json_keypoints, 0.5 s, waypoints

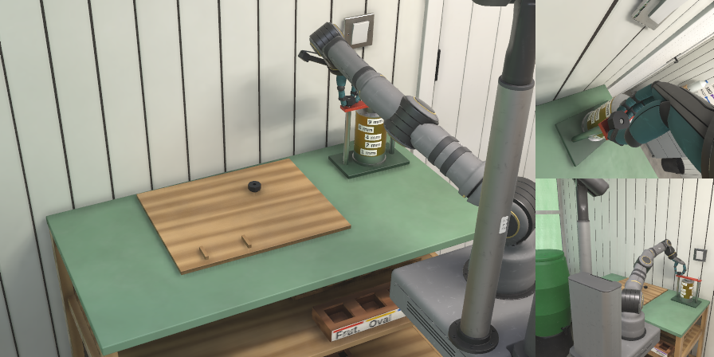R 637 27 196, 0 0 -100, 35 -94 0, 26, tips 12 19 105, 18 58 106, 3 57 106. Base. Camera -918 964 1096, 77 -36 -53, -42 -91 -1
{"arm": {"points": [637.4, 26.9, 316.2, 629.0, 48.5, 196.3, 645.1, 5.8, 196.2], "thumb": [11.6, 19.3, 104.9], "index": [18.0, 58.1, 106.2], "middle": [2.9, 57.0, 106.2]}, "base": [0.0, 0.0, 0.000]}

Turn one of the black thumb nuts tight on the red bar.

{"arm": {"points": [637.7, 27.6, 316.0, 609.8, 44.2, 196.3, 663.9, 12.3, 195.7], "thumb": [12.1, 11.5, 104.9], "index": [17.3, 67.5, 105.2], "middle": [3.8, 67.5, 105.1]}, "base": [0.0, -0.1, 0.000]}
